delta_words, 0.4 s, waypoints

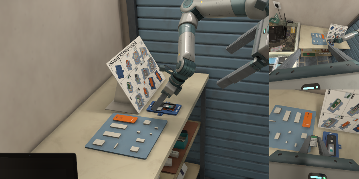R 36 831 1433, -53 82 21, 38 0 93, 33. L 225 397 878, -56 66 50, 36 -35 86, 128. Base. Camera 1757, -4 46 89, 100 8 0

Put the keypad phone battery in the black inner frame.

R right 54 down 12 away 77 cw 1 close 5 L right 0 B500500500
